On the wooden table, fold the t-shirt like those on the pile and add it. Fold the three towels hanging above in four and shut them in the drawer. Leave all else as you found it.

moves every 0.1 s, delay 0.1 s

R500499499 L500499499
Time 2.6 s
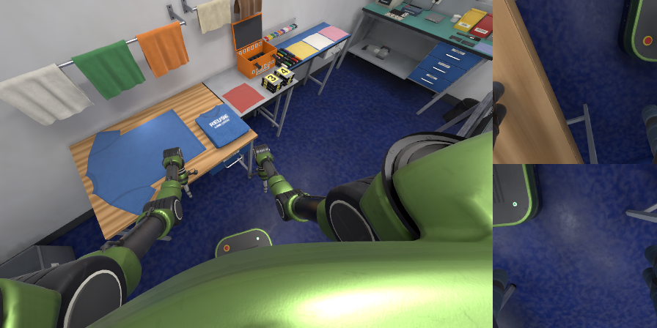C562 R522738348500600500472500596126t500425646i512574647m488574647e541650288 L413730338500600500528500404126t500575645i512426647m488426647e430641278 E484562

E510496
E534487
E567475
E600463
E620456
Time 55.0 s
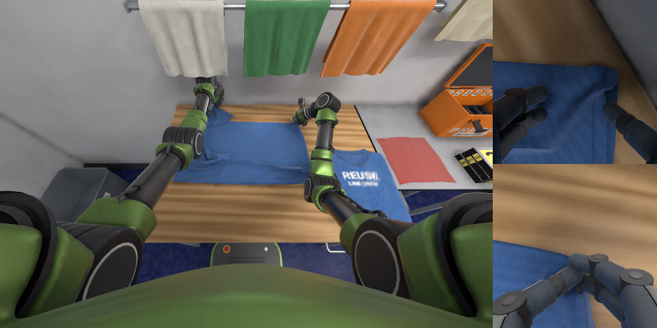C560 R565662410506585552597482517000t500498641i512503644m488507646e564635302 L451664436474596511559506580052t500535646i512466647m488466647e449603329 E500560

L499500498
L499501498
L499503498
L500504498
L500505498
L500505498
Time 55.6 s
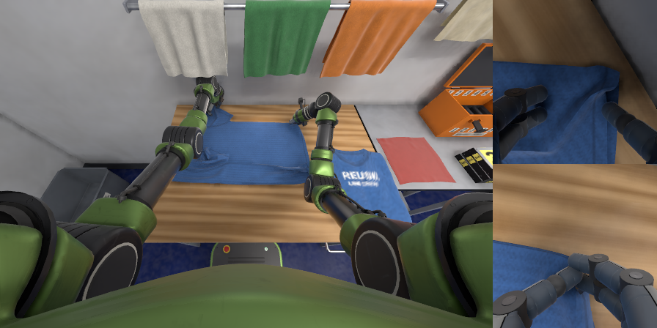C560 R565662410506585552597482517000t500498641i512503644m488507646e564635302 L451666436474596511559506580052t500535646i512466647m488466647e449603329 E500560

L500505498
L500504498
hold
Lt500499500i500501500m500501500
L499501497t500492499i500506499m500506499
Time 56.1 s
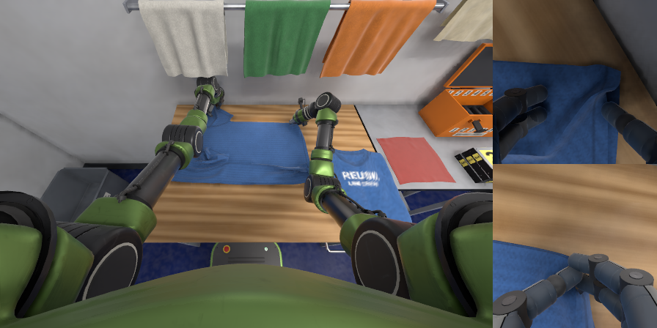C560 R565662410506585552597482517000t500498641i512503644m488507646e564635302 L451667437474596512559506580051t500534645i512466647m488466647e449602330 E500560

L498501496t500484496i500513497m500513497
Lt500473491i500521495m500522495
L497500495499500500500t500472489i500523494m500524494
L498499495t500484495i500515497m500516497
L498498495499500501500t500496500i500506499m500507499
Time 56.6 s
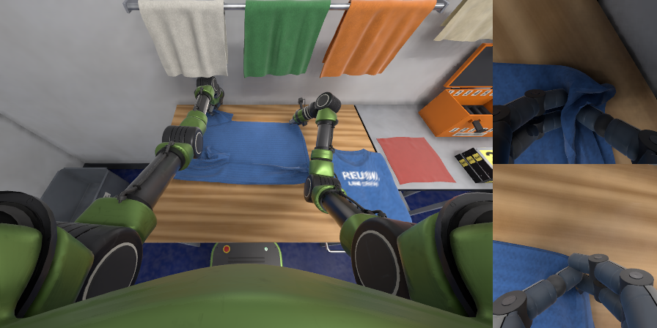C560 R565662410506585552597482517000t500498641i512503644m488507646e564635302 L451668436474596511559507580000t500505636i512489642m488488642e449603329 E500560

L498498496t500506505i500498502m500498502
L498498496t500513506i500492503m500492503
L498499496t500519507i500486504m500486504
L497499495499500501500t500514505i500490503m500490503
Li500494502m500492503
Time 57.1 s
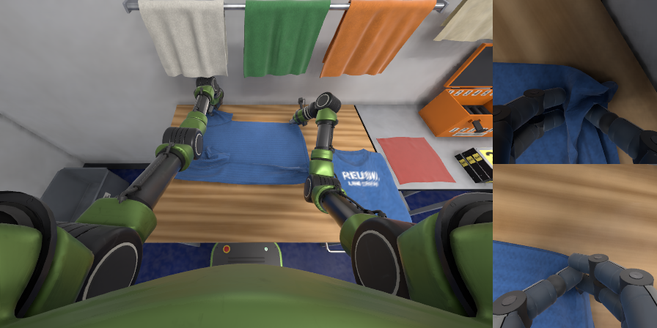C560 R565662410506585552597482517000t500498641i512503644m488507646e564635302 L450668435473596510559508580021t500519644i512481645m488482645e449604329 E500560

L497500495t500502501i500499501m500497502
L498501496499500501500t500494498i500504499m500504499
L497501495t500486495i500511496m500511496
L497501495498500501500t500476490i500519493m500520493
Lt500477488i500520492m500520492
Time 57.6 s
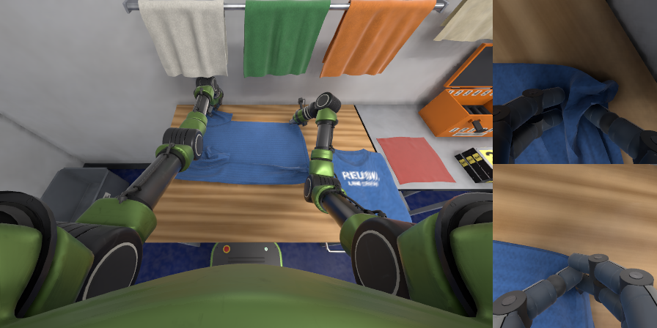C560 R565662410506585552597482517000t500498641i512503644m488507646e564635302 L449668434472596509559510580012t500513642i512485644m488485644e449604329 E500560

L498499496t500483492i500515495m500516495
L498498496499500501500t500490496i500510497m500510497
L498498495498500501500
L498499495498500502500t500488495i500512496m500511496
L498499496498500502500
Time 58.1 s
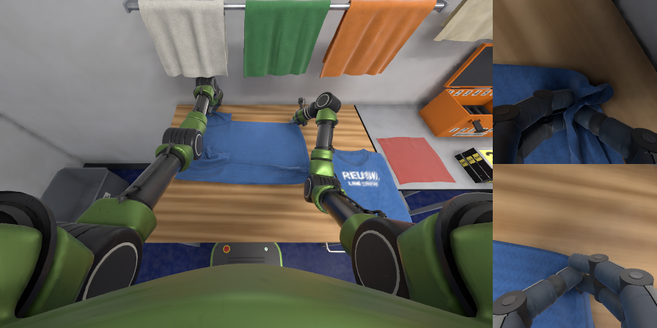C560 R565662410506585552597482517000t500498641i512503644m488507646e564635302 L449668433471595507559512580000t500505639i512492643m488493643e449604329 E500560

L498499496498500502500t500484491i500515493m500515493
L498500496497500502500t500481489i500518492m500517492
L498501496497500502500t500480488i500519491m500518491
L498501496497500502500t500479487m500519490
L498501496496500503500i500520490
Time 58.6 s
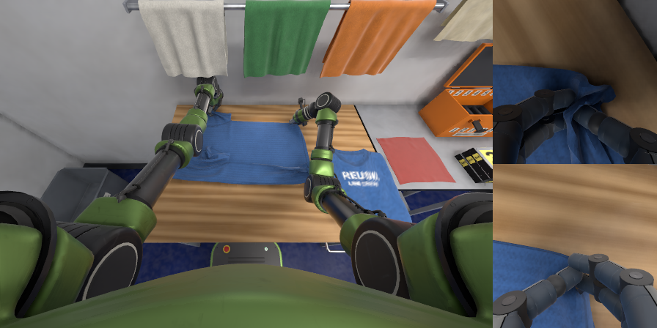C560 R565662410506585552597482517000t500498641i512503644m488507646e564635302 L448668432468595503559517579000t500505640i512492644m488494644e449601330 E500560

L497501495
L497501494
L497501495499500501500
L498501495
hold
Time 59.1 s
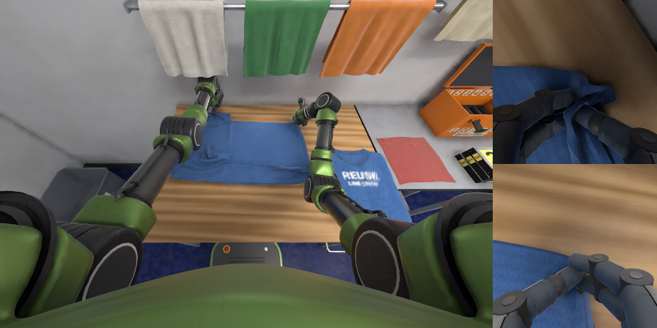C560 R565662410506585552597482517000t500498641i512503644m488507646e564635302 L447668432466594500558521579000t500505640i512493644m488494643e450596332 E500560

L499501496
hold
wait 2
R500499498502499501500 L499498497503500500500
R500499496503499502500 L499494494506500500500
R501499492504499504500 L499488489511500500500
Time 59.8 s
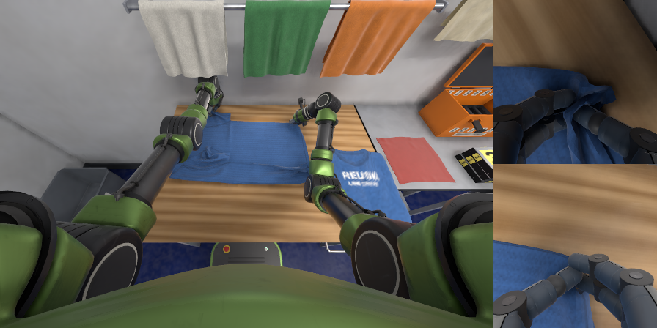C560 R565662410506585552597482518000t500498641i512503644m488507646e564635302 L447668432466594501558521579000t500505640i512493644m488494643e450597332 E500560

R502499489505499504500 L500482484514500500500
R503499487506499505500 L500480480516500500500
R503499486507499504500 L500480477516500500500
R503499486507499504500 L500482476515500500500
R502500486506499504500 L500484475514500500500
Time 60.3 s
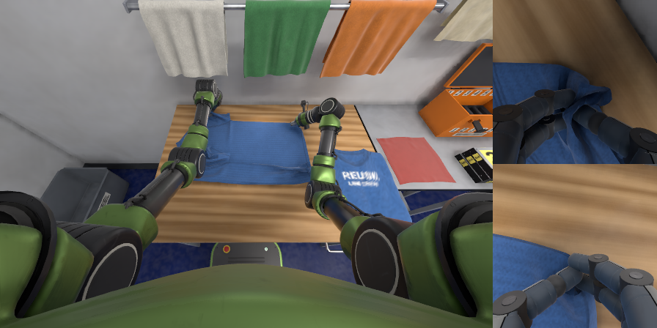C560 R566662407501582558597486518000t500498641i512503644m488507646e565639297 L447663427466593516558507581000t500505640i512493644m488494643e449620318 E500560

R502500486506499503500 L499486474513500500500
R502499486505499503500 L499488474512500500500
R502500488505499502500 L499490477510500501500
R502499490 L499492481507500501500
L499495488
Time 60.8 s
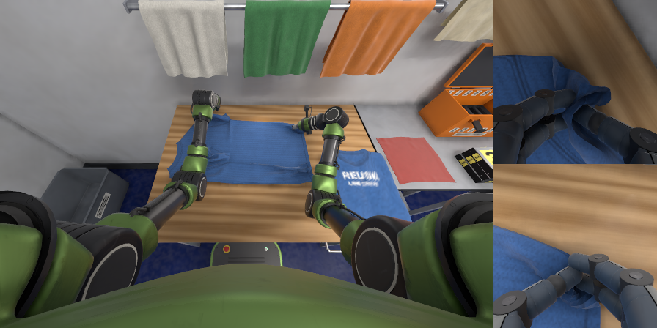C560 R567662402497577564598489518000t500498641i512503644m488507646e565643290 L447658419466588532558493581000t500505640i512493644m488494643e449634304 E500560

R501499496501500501500 L499497493502500500500
hold
hold
hold
R499499499
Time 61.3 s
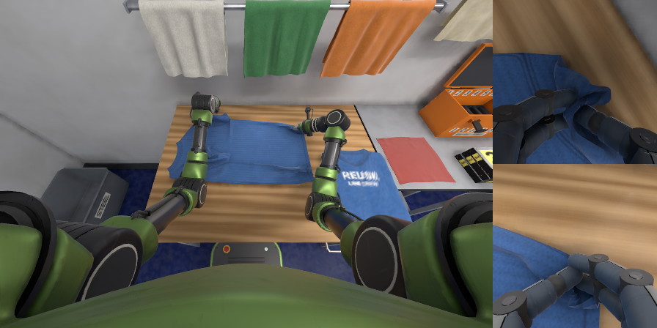C560 R567662401496576565598490518000t500498641i512503644m488507646e565644288 L447656416466587535558490581000t500505640i512493644m488494643e448637300 E500560

hold
hold
L499500500
R499499499 L499501500
hold
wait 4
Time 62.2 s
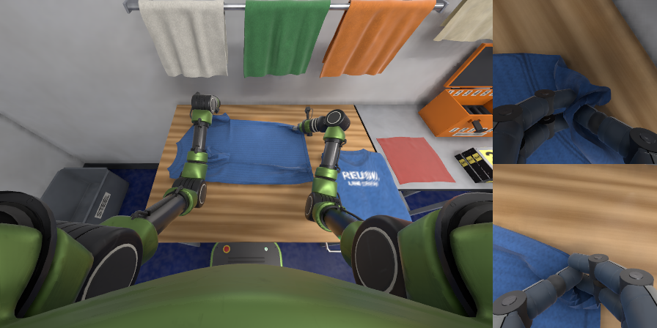C560 R567662401496576565598490518000t500498641i512503644m488507646e565644288 L447657416466587535558490581000t500505640i512493644m488494643e448637300 E500560

R500496499 L500496500
R500489499e500490502 L500489500e500489502
R500480499e500481502 L500479499e500480502
R499472499e500473502 L500472499e500473502
R499470499e500470502 L500470498e500470501
R499474499e500472501 L499474499e500472501
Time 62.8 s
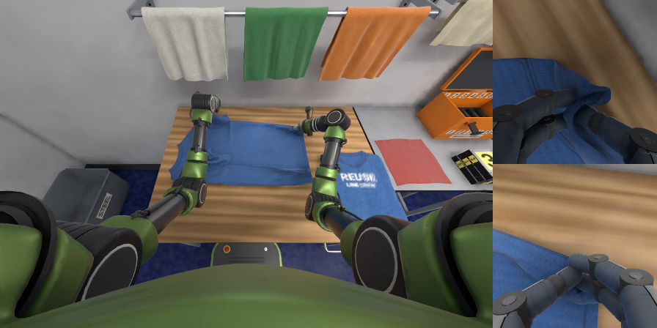C560 R567661401496576565598490518000t500498641i512503644m488506646e565645288 L447656416466587535558490581000t500505640i512493644m488494643e448638300 E500560

R500482499e500480501 L499482499e500480501
Rt500508496
hold
hold
hold
hold
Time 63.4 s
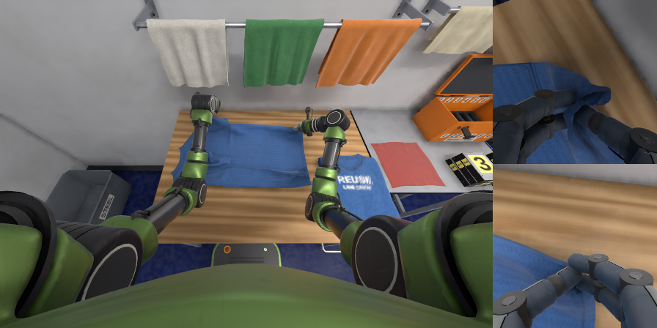C560 R567662401496576565598490518000t500498642i512502644m488506646e565644288 L447657416466587535558490581000t500505640i512493644m488494643e448637300 E500560

R499499499 L500499499
hold
hold
hold
hold
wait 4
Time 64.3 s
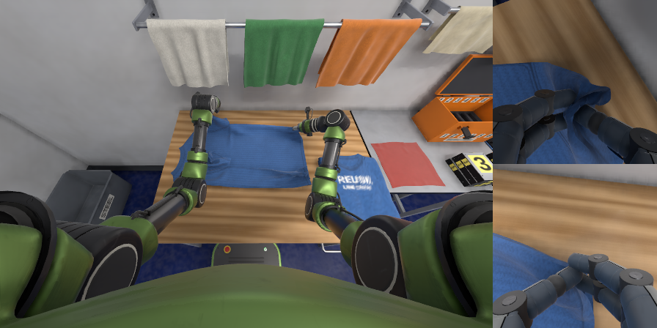C560 R567662401496576565598490518000t500499641i512502644m488505645e565644288 L447657416466587535558490581000t500505640i512493644m488494643e448637300 E500560

Rt500510495i500490496m500489495
Rt500514492i500488493m500486493
Rt500517490i500485492m500484492
Rt500519488i500483490m500482490
Rt500521485i500481488m500480488
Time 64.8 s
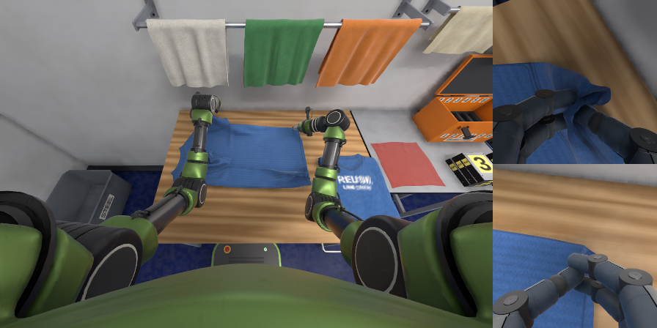C560 R567662401496576565598490518000t500500641i512502644m488503645e565644288 L447657416466587535558490581000t500505640i512493644m488494643e448637300 E500560

Ri500480488m500480488
Rt500514490i500486492m500485492
Rt500508495i500491496m500491495
Rt500503498i500496498m500495498
Rt500498501i500501501m500501500 L499498498
R500498497501500500500t500492503i500505502m500505502 L499495494501501500500
R501497495502500501500 L499490489503503501500
R501496491504500501500i500504502 L499485483505505501500
R501496489505500502500m500503501 L499482477506506502500
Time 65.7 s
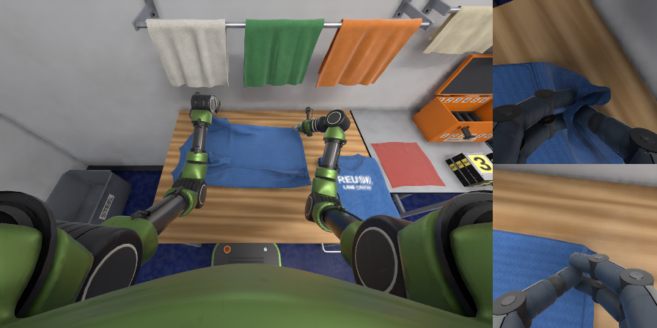C560 R567662400495576565598490518000t500498641i512503645m488504645e565644287 L447656415466587536559490580000t500505640i512493644m488494643e448638299 E500560

R501496487505499502500t500499500i500501500m500501500 L499480473507507502500
R502497486505499503500t500513493i500489494m500489495 L500481471508507502500
R502497486505500503500t500524484i500480488m500479488 L499483469508508502500
R502498485506500503500t500525483i500478487m500478487 L500486468508508502500
R501499485506500503500t500492505i500503503m500503503 L499488467507507503500
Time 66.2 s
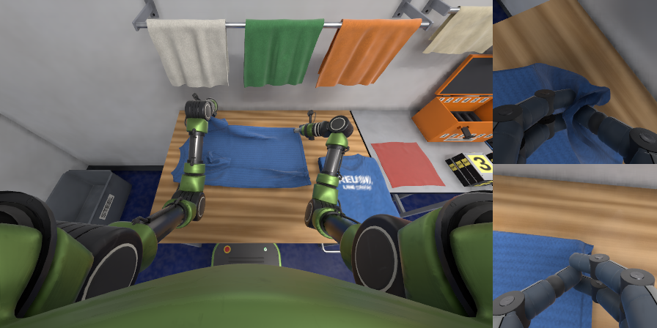C560 R568661396493571570598492518000t500499640i512502644m488502644e565647282 L447649406468582547566484573000t500505640i512493644m488494643e447644289 E500560

R501499485506500503500i500505504m500505504 L500490466506507503500
R502499485505500503500 L499491465506506502500t500478487
R502500485505500503500t500494504i500503502 L499493465506506502500
R501500484505499502500t500495501i500500499m500499500 L499494465506506502500
R501500484505499502500t500506495i500492496m500492496 L499496465506507502500m500519490
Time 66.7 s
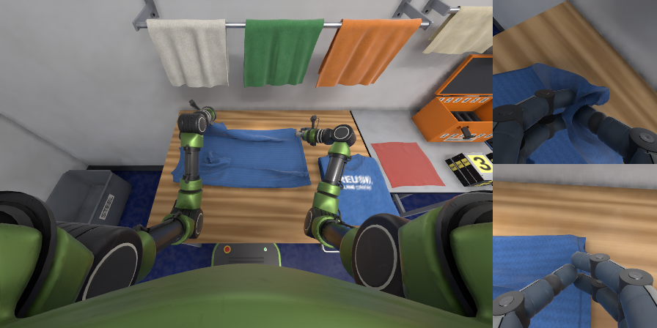C560 R569661391490566575598495518000t500493644i512505647m488505647e564650275 L447645394470576557573480565000t500505640i512492644m488494644e446650276 E500560

R501500485505500502500t500520487i500482490m500482490 L499498468505506502500
Rt500528480i500476485m500476484 L499499477
Rt500521487i500483490m500482490 L500500487502502501500t500478486
Rt500511493i500489494m500489494
Rt500504498i500495498m500495498
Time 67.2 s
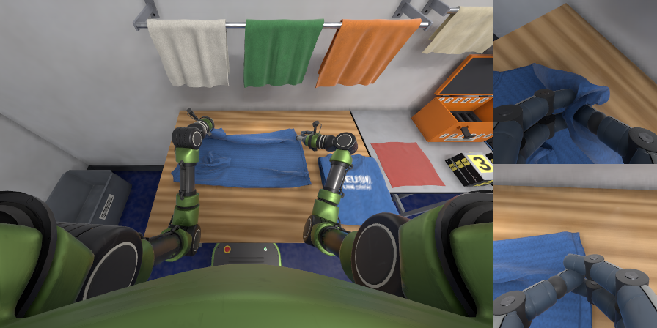C560 R569661387488561578598496518000t500500639i512498643m488498643e563651270 L447644384472572564578478558000t500504640i512492644m488494644e444653264 E500560

Rt500499501i500500501m500499500
Rt500493503i500505502m500504502
Rt500492503i500505502m500505502
hold
Ri500504502m500504502
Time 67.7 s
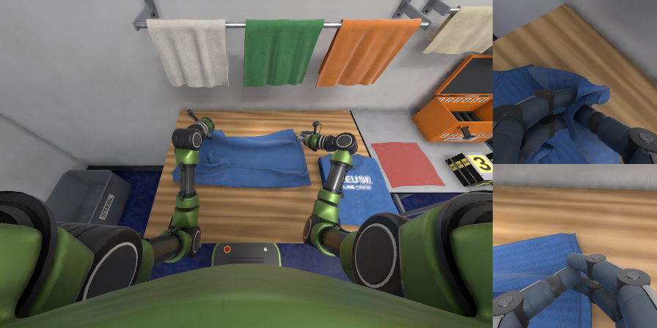C560 R569661387488561578598496518000t500496641i512501645m488501645e563651269 L447644383472571564578478558000t500504640i512492644m488494644e444653264 E500560

hold
Rt500504498i500496498m500496498
Rt500518491i500486492m500485492
Rt500527483i500477486m500477486
Rt500524484i500479487m500479487
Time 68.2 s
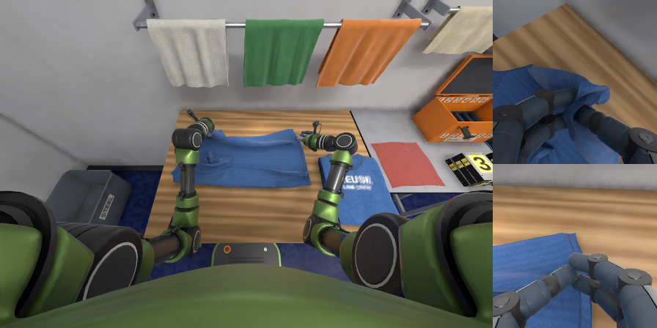C560 R569661387488561578598496518000t500495641i512502645m488501645e563651269 L447644383472572564578478558000t500504640i512492644m488494644e444653264 E500560

Rt500515491i500486492m500486492
R499499500499502500500t500508495i500491495m500491495
R499499502497505501500t500503498i500496498m500496498
R498498505494509502500t500502499i500498499m500498499
R497498507491513503500t500496502i500505502m500505502
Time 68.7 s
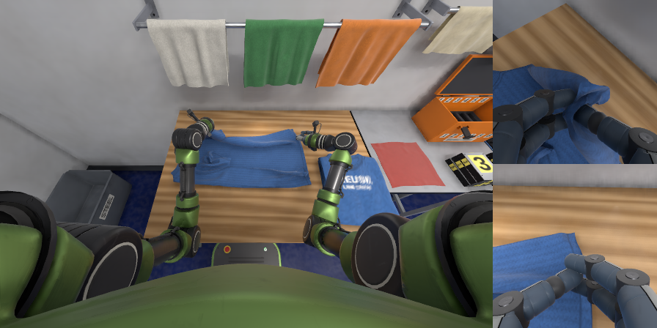C560 R569661387490562578599497515000t500498639i512500644m488499644e563651269 L447644383472571564578478558000t500504640i512492644m488494644e444653264 E500560

R497498509488516503500t500487504i500514503m500514503
R497499510487518503500t500487505i500513504m500513504
R497499511487519503500t500485504i500514503m500515503
R496500510487519503500t500493502i500507501m500507501
R496500510487520503500t500495501i500506500m500506500
